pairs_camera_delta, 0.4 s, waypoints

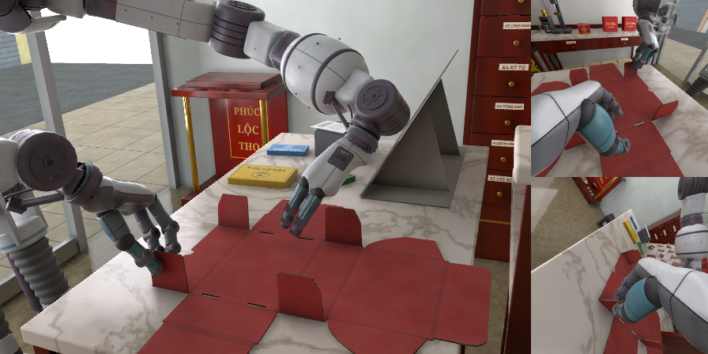R -175 135 863, 47 87 13, 41 -35 84, 0, tips 22 46 153, 30 65 155, 6 65 154. L 64 70 1008, -37 72 58, 44 -42 80, 50, tips 21 -22 153, 30 -93 155, 6 -94 155. Base. Camera 482, -6 -93 -36

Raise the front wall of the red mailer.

R: position x=-1 y=+0 z=+1 rotation rx=+0.0 ry=+0.0 rz=+0.1 thumb thumb_x=+4 thumb_y=+32 thumb_z=-14 index index_x=-1 index_y=-22 index_z=-10 middle middle_x=+1 middle_y=-11 middle_z=-6 | L: position x=-1 y=+1 z=+2 grip=-1 thumb thumb_x=+0 thumb_y=+0 thumb_z=+0 index index_x=+0 index_y=+0 index_z=+0 middle middle_x=+0 middle_y=+0 middle_z=+0 | base forward=+0 left=+0 turn_left=+0.0
